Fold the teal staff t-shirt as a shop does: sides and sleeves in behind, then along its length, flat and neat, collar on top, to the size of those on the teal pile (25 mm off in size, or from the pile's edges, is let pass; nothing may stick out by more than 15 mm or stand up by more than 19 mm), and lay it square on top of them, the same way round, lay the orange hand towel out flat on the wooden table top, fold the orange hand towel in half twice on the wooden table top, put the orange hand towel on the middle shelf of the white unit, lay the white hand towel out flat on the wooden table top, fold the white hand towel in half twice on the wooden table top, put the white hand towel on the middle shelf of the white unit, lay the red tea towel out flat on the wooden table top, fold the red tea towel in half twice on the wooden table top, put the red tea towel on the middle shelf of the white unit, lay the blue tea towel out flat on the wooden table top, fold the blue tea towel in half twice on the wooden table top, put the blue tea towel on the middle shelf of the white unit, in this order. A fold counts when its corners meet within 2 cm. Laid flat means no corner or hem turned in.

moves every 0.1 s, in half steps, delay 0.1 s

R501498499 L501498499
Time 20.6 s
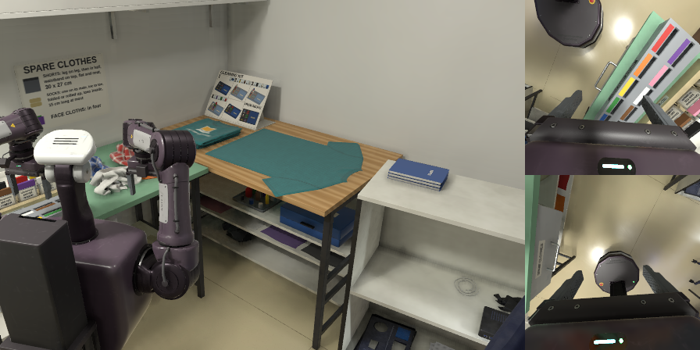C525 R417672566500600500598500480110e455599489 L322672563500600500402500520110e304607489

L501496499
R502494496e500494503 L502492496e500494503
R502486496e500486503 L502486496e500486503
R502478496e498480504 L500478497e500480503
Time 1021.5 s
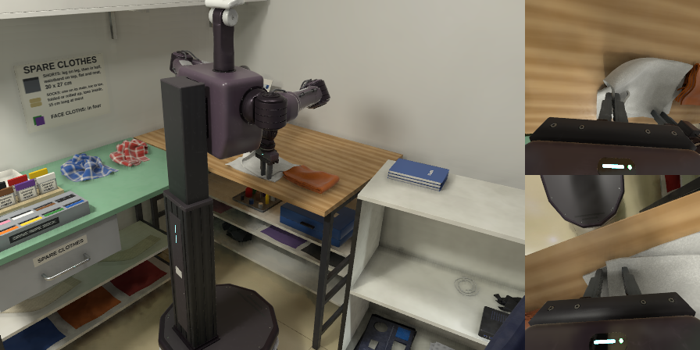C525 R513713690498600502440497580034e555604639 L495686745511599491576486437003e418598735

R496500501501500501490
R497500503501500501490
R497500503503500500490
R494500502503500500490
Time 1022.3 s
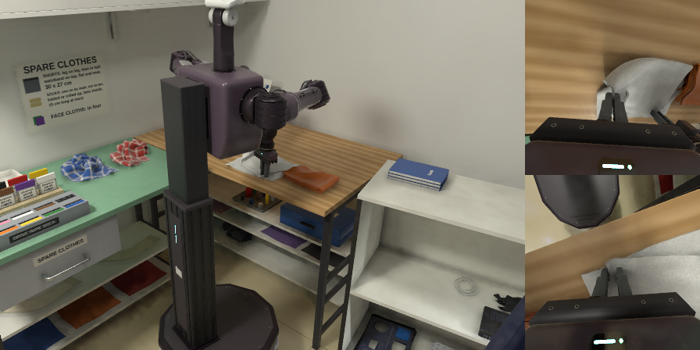C525 R512713692496600505440493580008e555605639 L495686745511599491576486437003e418598735

R500500497501500499493
R500500497500500500500
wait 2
R502494496 L504498502
R502486496 L510500505
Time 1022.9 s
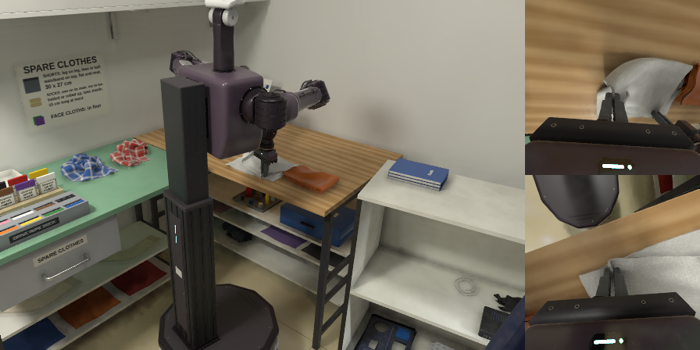C525 R512713692496600505440493579006e555605639 L495686745511599491576486437003e418598735

R502480496 L515504508
R502478496 L516508509
R507480493503492503500 L512512511500500497500
R513486488504486504500 L509516510499500496500
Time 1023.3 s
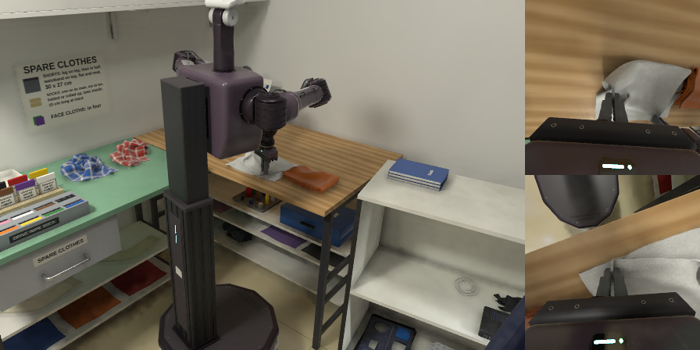C525 R513708691495600506438492578005e558602637 L498688748511599490576485437003e422598736

R521492484505482506500 L509520510496500496500
R527494482505480506500 L507522507495500494500
R526496485505482506500 L501522504496500493500
R518498487504486504500 L494520500498500494500
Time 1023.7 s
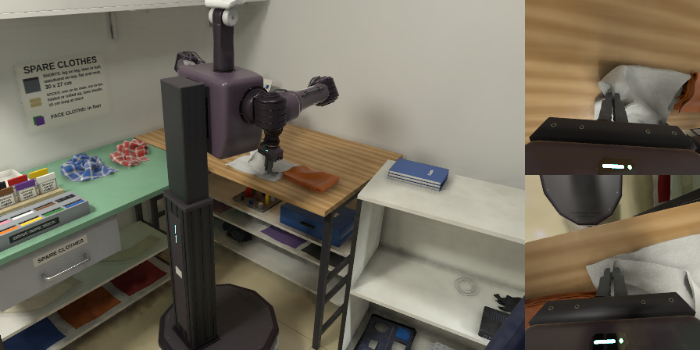C525 R518707688490599509428486568005e564599632 L500693751516598487575479437003e422600736

R513500488504488504500 L486518491498500494500
R515502490504490504500 L480520483496500496500
R513504491504490504500e508498491 L477520480496500496500
R510506491504490504500 L476518479496500496500
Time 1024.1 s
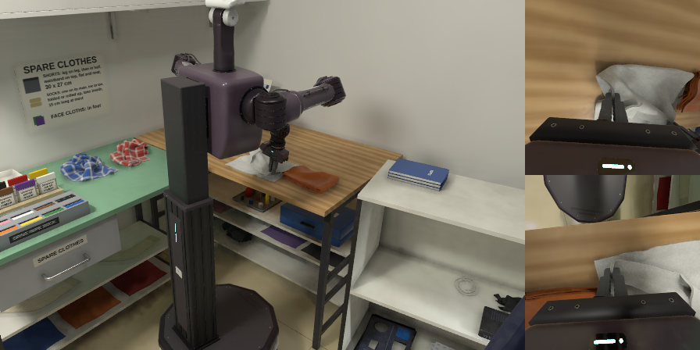C525 R521708686486598511423482562005e568599628 L496698748519597484574475438003e418602735

R509504492504490502500 L474518477495500494500
R505504493504490502500 L476518479495500494500
R502502496 L478516482496500496500
L483514483499500496500
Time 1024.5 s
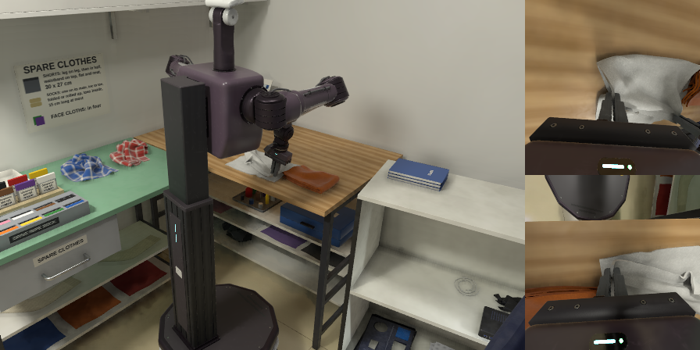C525 R522709686483598512420480556005e570599627 L491702744522596481573471439003e412603733

R503500497 L482516486499500496500
L484516485497500497500
R500502497 L485514486497500497500
L485512486497500497500
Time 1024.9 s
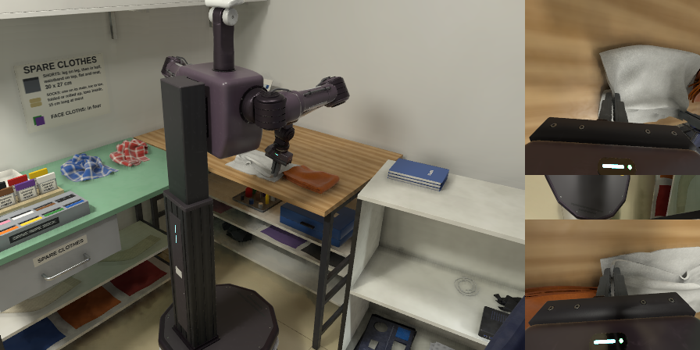C525 R522709686483598512420479556005e570599626 L488706742525595479573468439003e409604731

L489510488497500497500
L492506491
hold
hold
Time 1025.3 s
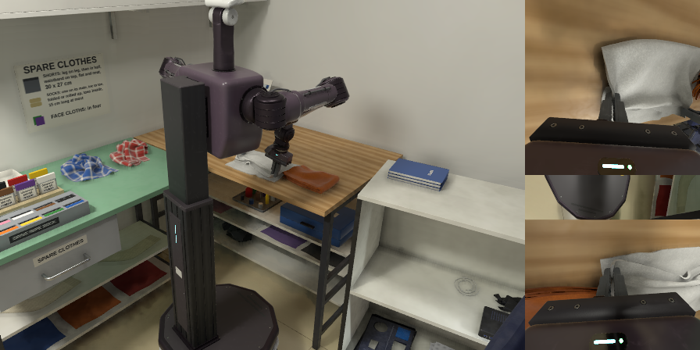C525 R522710686483598512420479556005e570599626 L486708740526594478572466440003e408604730

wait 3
R500498497
hold
hold
R500500497500500500515 L500500497500500500517
hold
R500498497
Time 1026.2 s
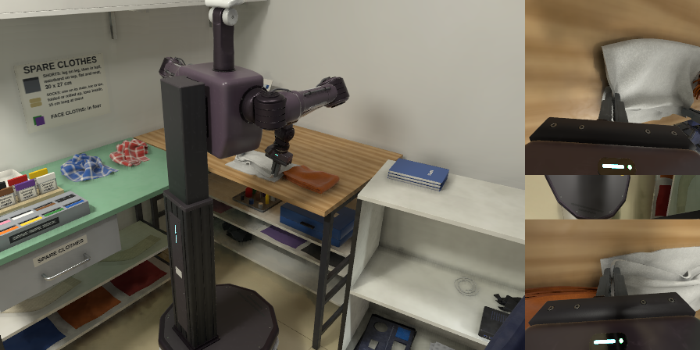C525 R523710686483598512420480556005e570599626 L486708740526594478572466440015e408604730

hold
R500498497
hold
hold
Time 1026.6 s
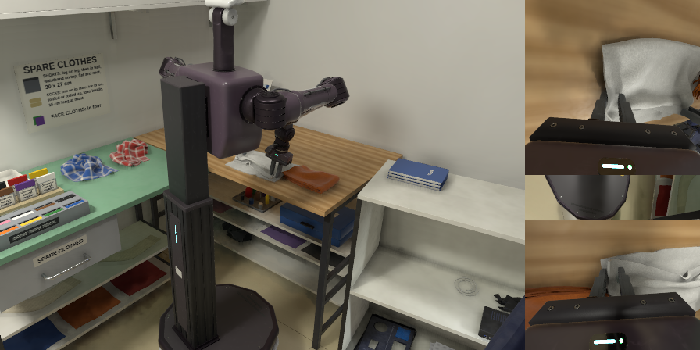C525 R523710686483598512420480556020e570599626 L486708740526594478572466440020e408604730

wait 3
R500498497 L499496499
R502496496 L496494501
R505494493500500500503 L491492505500500500503
R506488492 L487488506
R506482492500500500505 L488482505500500500505
